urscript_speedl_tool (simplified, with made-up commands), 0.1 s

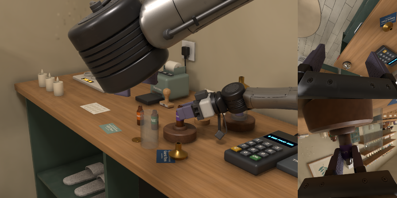R 102 429 1170, -90 34 27, -28 0 -96, 23. L -31 234 820, 0 100 0, 55 0 84, 94. Base. Camera 1420, 0 31 95, 100 1 0

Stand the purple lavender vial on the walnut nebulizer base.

right: speedl(in_tool([0.049, 0.002, 0.017, 0.00, 0.00, 0.00]), a=5)
right: rq_move(203)
left: speedl(in_tool([0.000, 0.000, 0.000, 0.00, 0.00, 0.00]), a=5)
left: rq_move(0)
set_base([0.000, 0.000, 0.00])
